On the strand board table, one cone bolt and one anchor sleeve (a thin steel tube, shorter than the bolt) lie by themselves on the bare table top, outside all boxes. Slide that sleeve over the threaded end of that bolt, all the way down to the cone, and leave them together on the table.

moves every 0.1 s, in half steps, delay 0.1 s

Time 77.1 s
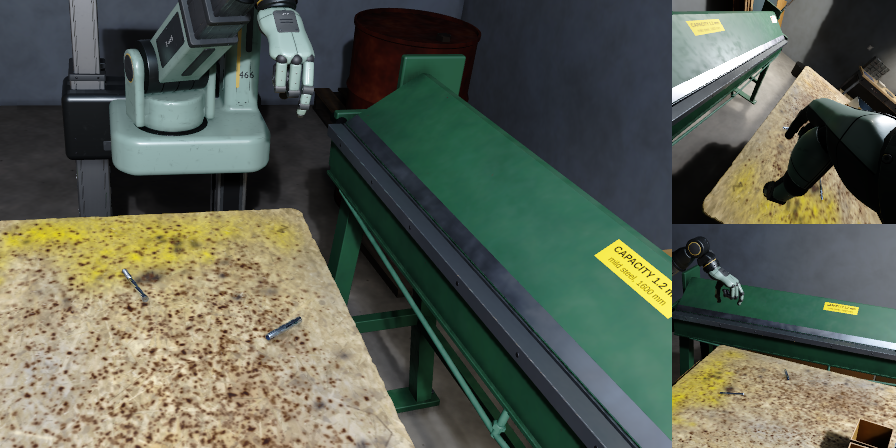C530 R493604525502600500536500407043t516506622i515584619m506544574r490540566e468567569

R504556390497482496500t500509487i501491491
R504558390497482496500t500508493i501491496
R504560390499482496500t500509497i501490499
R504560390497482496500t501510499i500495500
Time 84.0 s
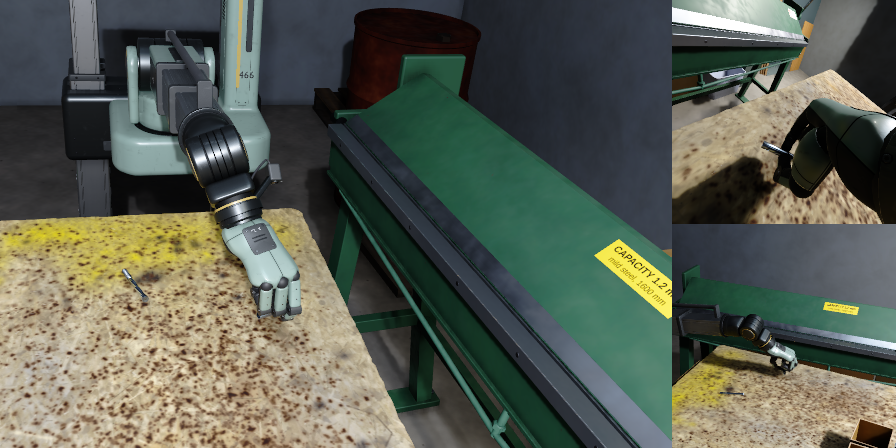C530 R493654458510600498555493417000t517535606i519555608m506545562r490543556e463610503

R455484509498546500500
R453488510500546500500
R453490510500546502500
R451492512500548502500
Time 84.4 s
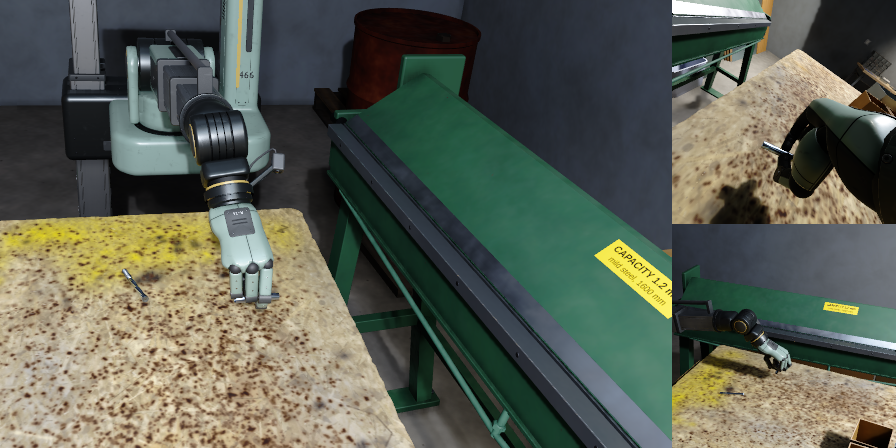C530 R485651460509599495529493405000t517535606i519555608m506545562r490543556e462607510

R451494512500548502500
R451496512500548500500
R453498510500546500500
R453498510500546500500
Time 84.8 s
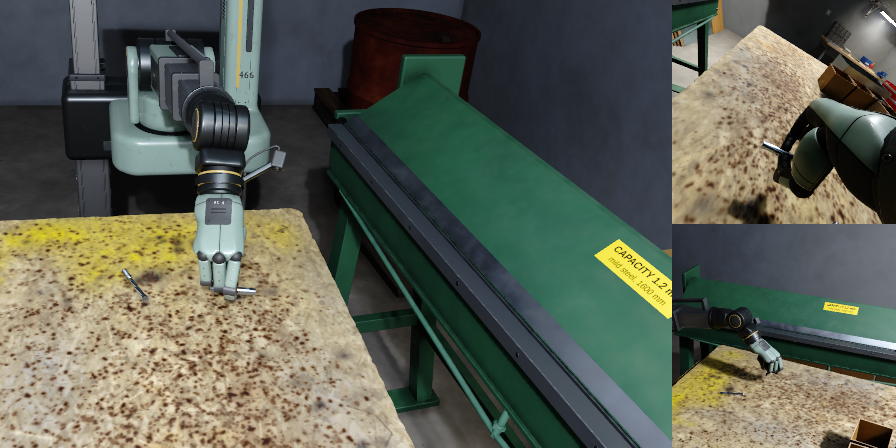C530 R477650462507600493500493400000t517535606i519555608m506545562r490543556e462607516

R453500512500546502500
R453500512500548502500
R453502512500548502500
R453502512500548500500
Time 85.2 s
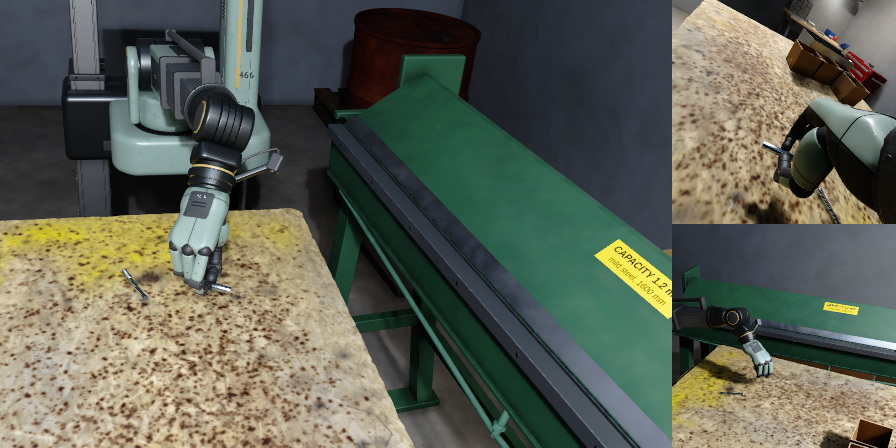C530 R468650464505600492472493404000t517535606i519555608m506545562r490543556e463607519

R453504510500546500500
R453506510500546502500
R453510510500546502500
R455512511500546502500
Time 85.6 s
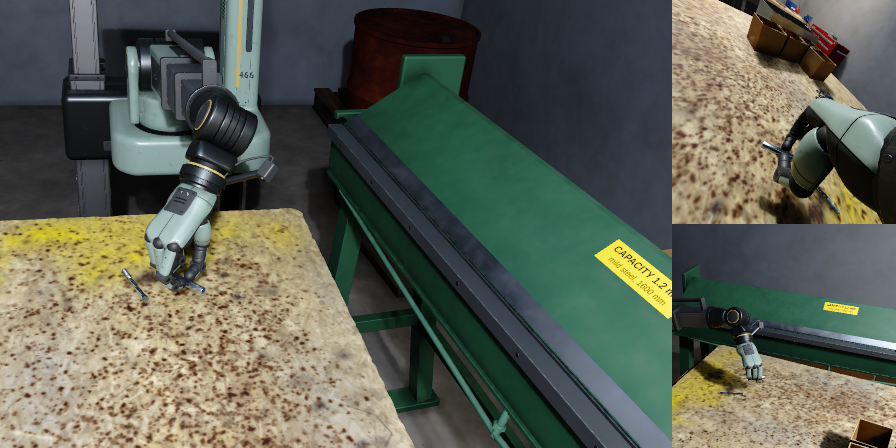C530 R460651466502600490445493416000t517535606i519555608m506545562r490543556e463607519

R459518511500546500500
R465524508500544500500
R474528504500538502500
R482528503500530502500
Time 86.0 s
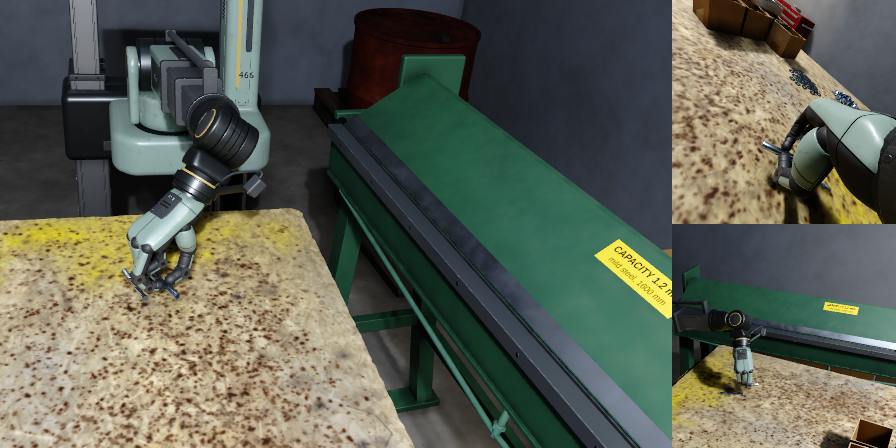C530 R452655468500599490425493435000t517535606i519555608m506545562r490543556e464610517

R492526501500518502500
R496524501500510500500
R498518500
R498512500
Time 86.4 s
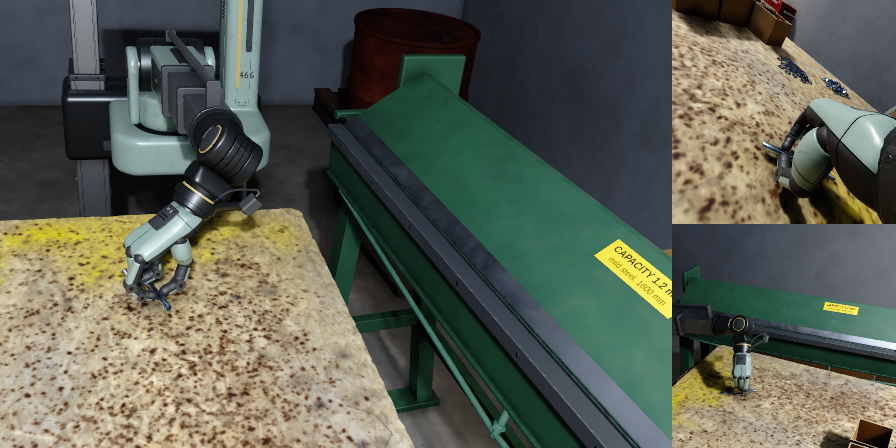C530 R451660468498599490418492444000t517535606i519555608m506545562r490543556e465614515

hold
R500502498
hold
hold
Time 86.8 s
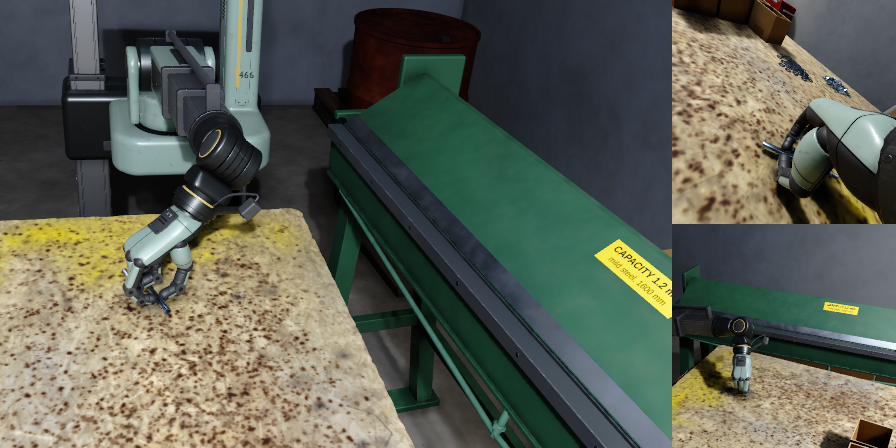C530 R451661468498599490418493444000t517535606i519555608m506545562r490543556e465616515

hold
Rt501504499i501496498
R500498500t500501499i500499499
R500496500t500499500i500501500
R498494500
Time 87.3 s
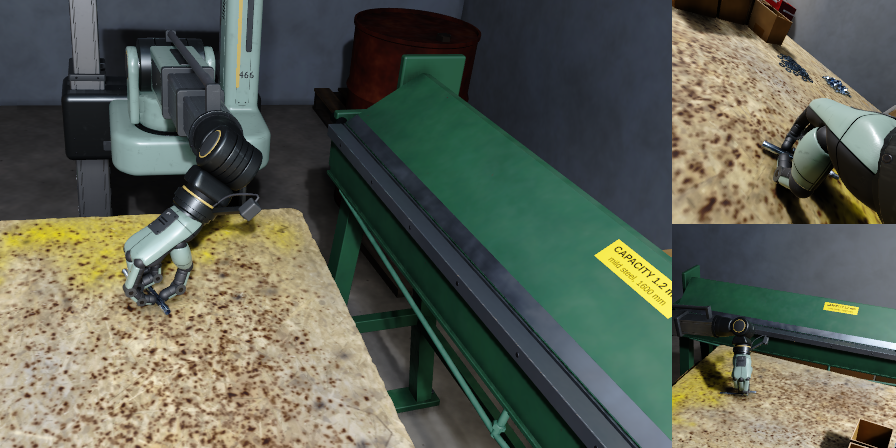C530 R451661468498599490418493444000t517535606i519555608m506545562r490543556e465616515

R498488500t500499500i500501500
R494480503t500498500i500501500
R489474508t500496500i499504500m500500501r500499501
R480472515t500493502i499508500m500499505r500498505
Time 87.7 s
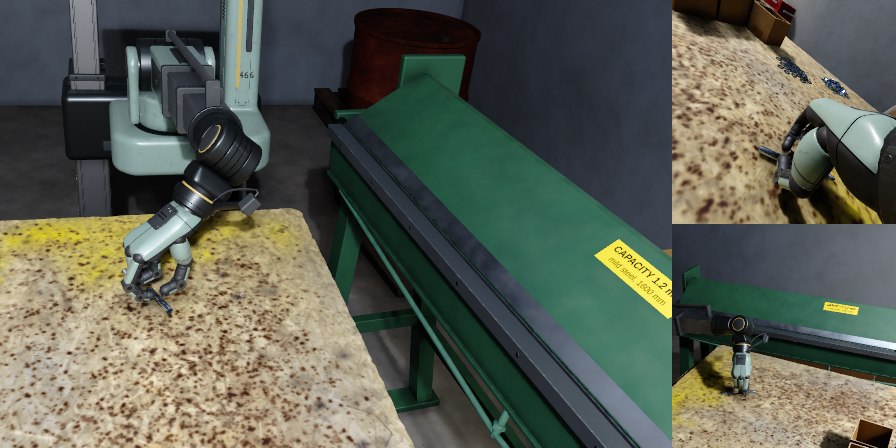C530 R450658468498599490418493444003t517533606i519557608m506545562r490543556e465614515

R470476525t500496500i499507499m500499506r500499505
R461484533t500499500m500500506r500499505
R459496535m500500506r500499505
R462504530m500500505r500499505
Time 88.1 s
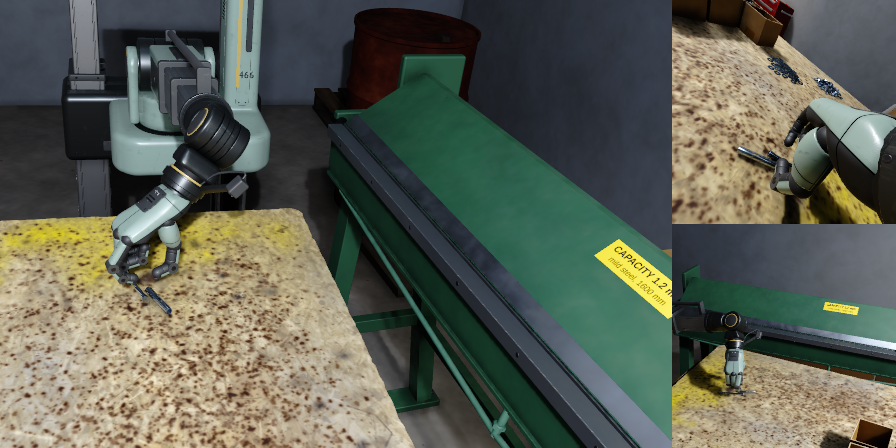C530 R445655473498599490418493444011t517529606i518564608m506544569r490541562e461611519

R469510523m500500502
R478514516m500500502
R489512508500498500500
hold
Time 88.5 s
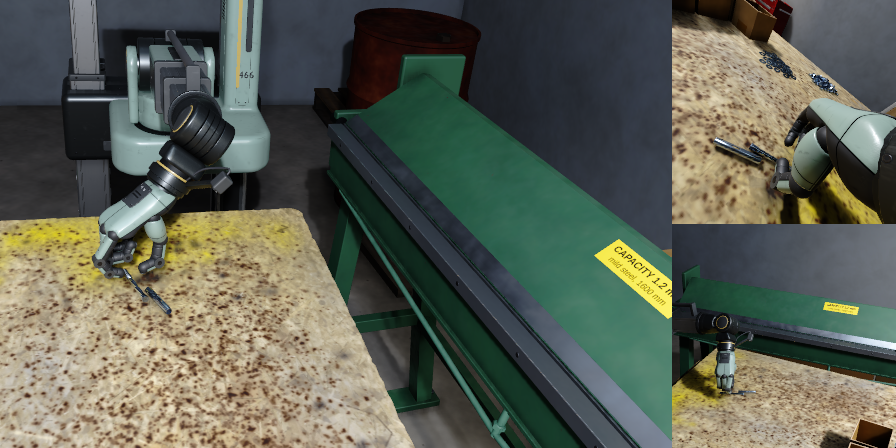C530 R440657477498599490418493444010t517529606i518564608m506544573r490540566e456612524

hold
hold
R504506497500502500500
R507514495
R507520493502504500500
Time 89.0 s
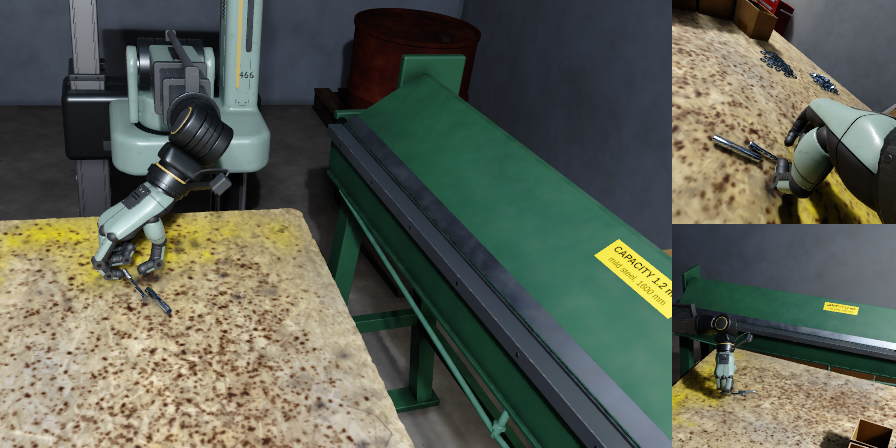C530 R440657477498599490418493443010t517529606i518564608m506544574r490540566e455613525

R503518495
R502514498
R500510500500502500500
R500508500
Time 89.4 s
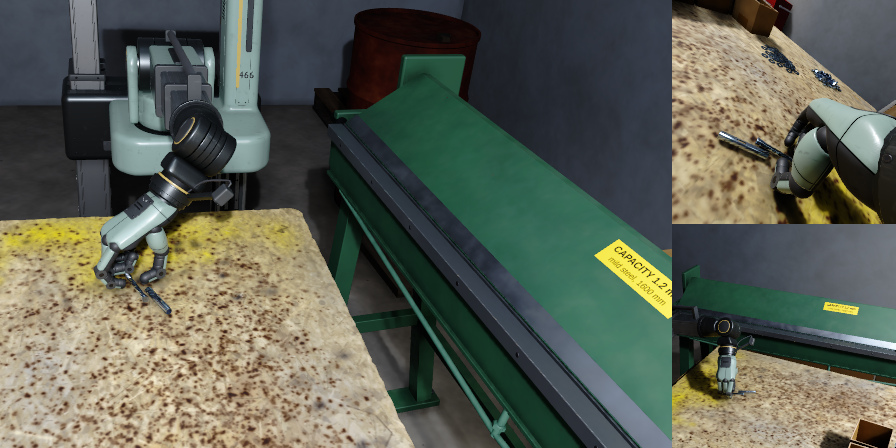C530 R441661476498600491417493445010t517529606i518564608m506544574r490540566e456616523

hold
hold
Rt500501500i500498500
Rt500505500i500495500
hold
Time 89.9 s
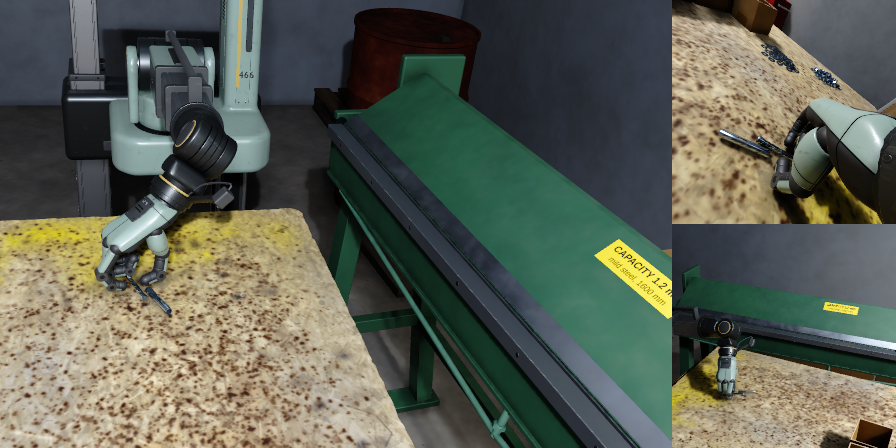C530 R441662477498600491417493445009t517530606i518564608m506544574r490540566e457616523

R500500498t500504501i500495500
Ri500495500
Ri500495500
Rt500502500i500495500
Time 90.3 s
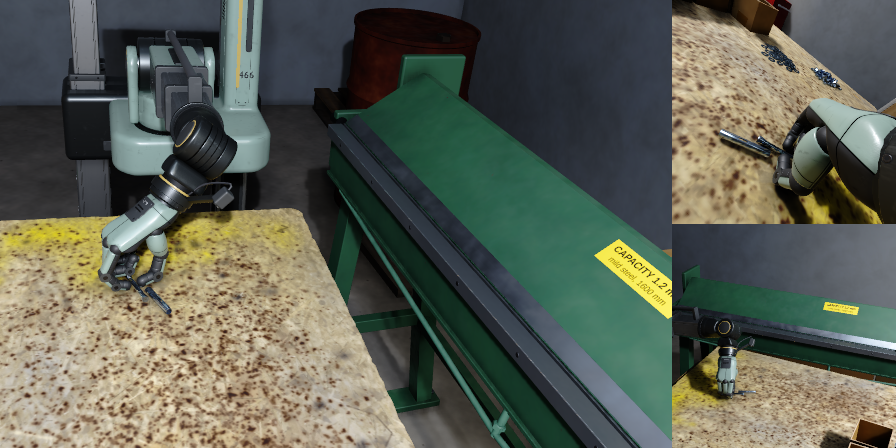C530 R441661476498600491417493445001t517535606i518557608m506544574r490540566e457616523

Rt501503500i501495500
Rt500503500
Rt500500499i500499499
R500502498t500502498i500497497m500500498r500500498
R500504498t501503498i501496497m500500497r500500497
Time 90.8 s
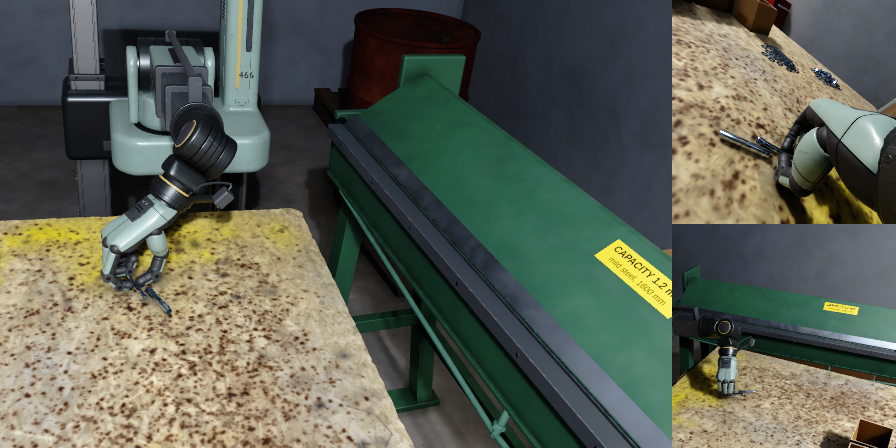C530 R441662476498600491417493445000t517536606i519554608m506544574r490540566e457616523

Rm500500497r500500497
Rt501504499m500500497r500500497
Rm500500497r500500497
R500502500m500500497
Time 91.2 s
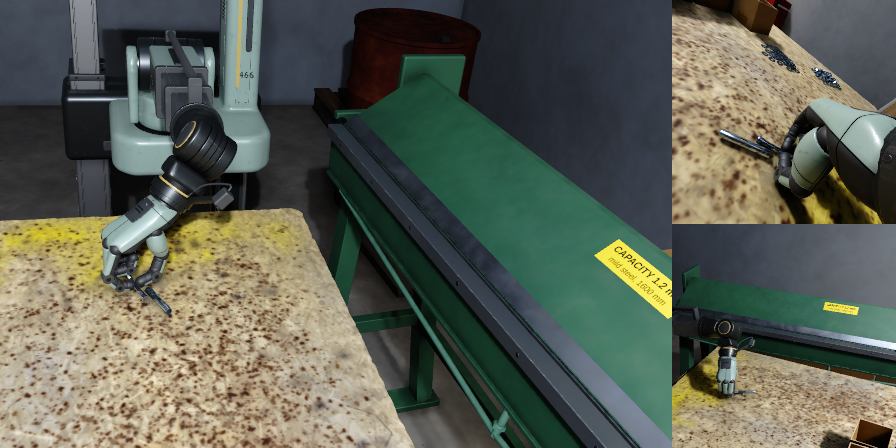C530 R441662476498600491417493445000t518536605i520553607m506544570r490541562e457617523

R500504500i500496499m500500497r500501497
hold
Ri500496498m500500497r500501497
hold
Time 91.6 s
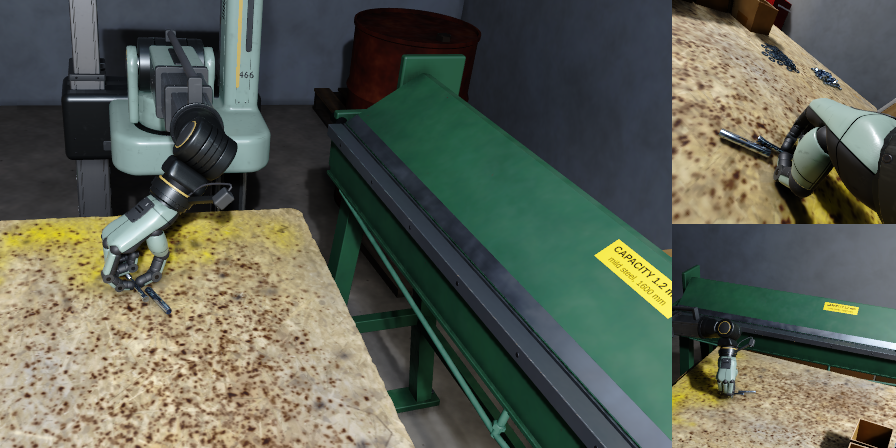C530 R441662476498600491417493445000t518537605i519553608m507544566r490542558e457617523

Ri501496498m500500497r500501498
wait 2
R500496498
R501490496
R507480491498500498500
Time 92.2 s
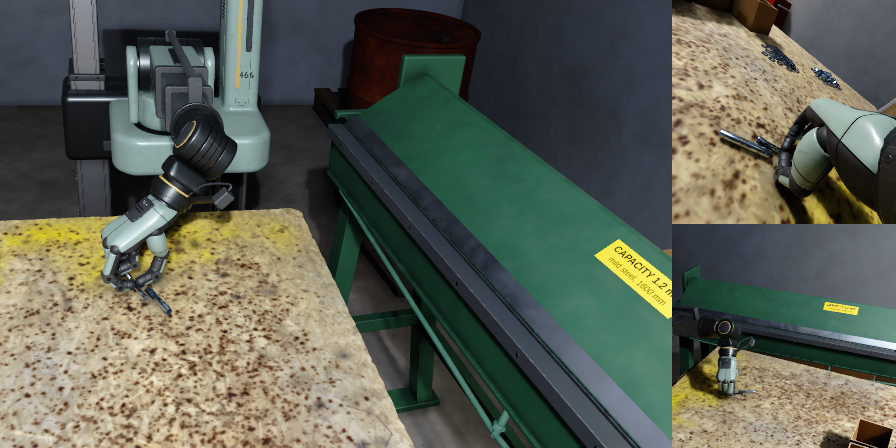C530 R441662476498600491417493445000t518537606i519553608m507544563r490543556e457617523

R512472488495500497500
R519468479491498493500
R526468472486498488500
R536472460479496485500
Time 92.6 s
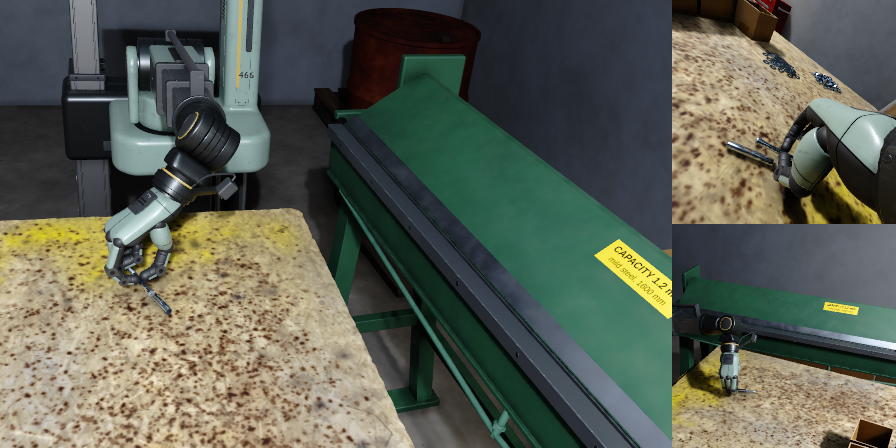C530 R444657474501599487417493445000t518537606i519553608m507544563r490543556e458613522

R545476452477496481500
R550484445474496480500
R550490445474496480500
R547496450477498481500
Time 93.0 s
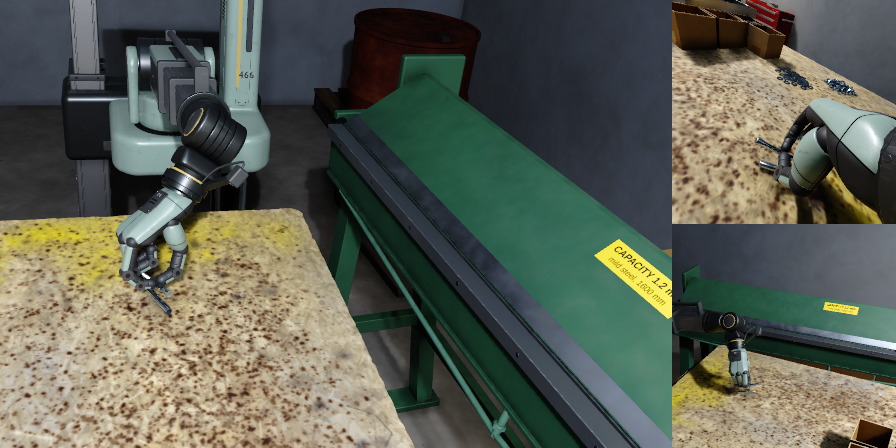C530 R452653465512596474417495444000t518537606i519553608m507544563r490543556e460611520

R541500455479498483500
R534504462481498485500
R529508467484498486500
R524510474486498490500
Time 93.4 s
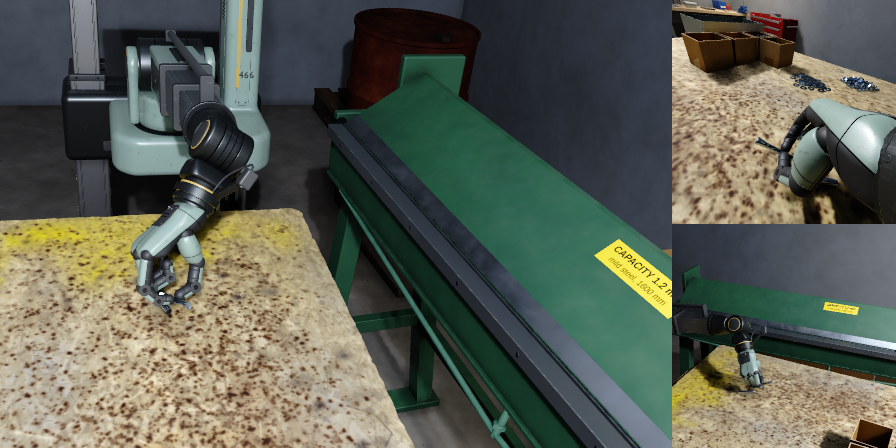C530 R460653456521590462418496444000t518537606i519553608m507544563r490543556e462613518

R519512481489498492500
R514514486493498493500
R509514491495498495500
R505512493
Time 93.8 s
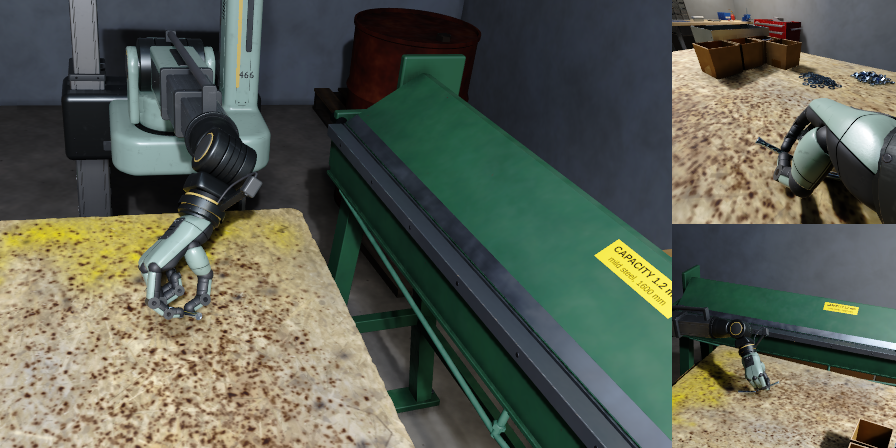C530 R463655453526586457418497443000t518537606i519553608m507544563r490543556e463617517

R502510498498500498500
hold
hold
hold
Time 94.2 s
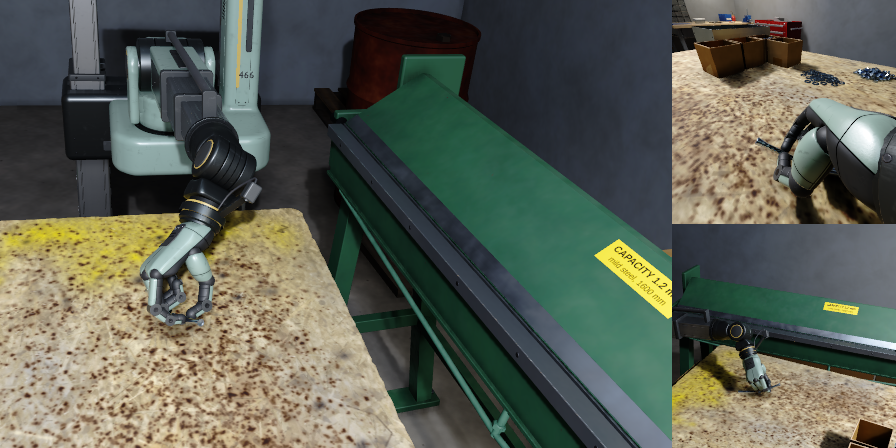C530 R464657452527585456418497443000t518537606i519553608m507544563r490543556e463619517

R495500505500498502500
R491500508503498504500
R491500508
R493500505
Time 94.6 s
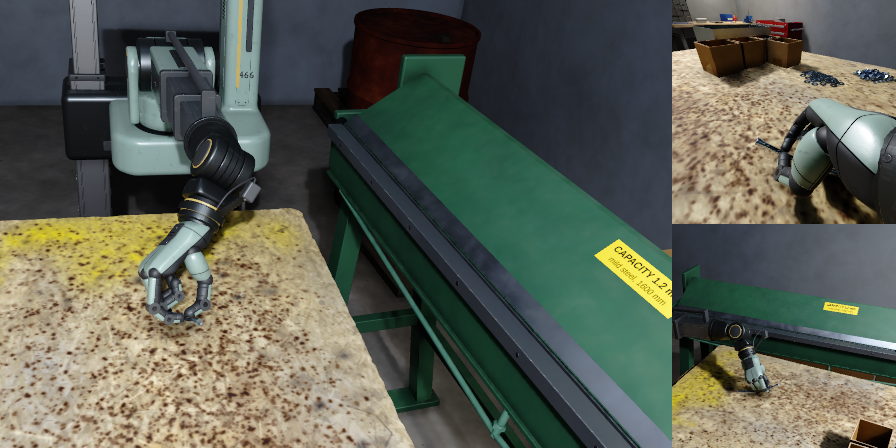C530 R463657453527586457419496442000t518537606i519553608m507544563r490543556e463619517

R497500505502500502500
R501500504505500503500
R502502500512500510500
R499504496519500515500
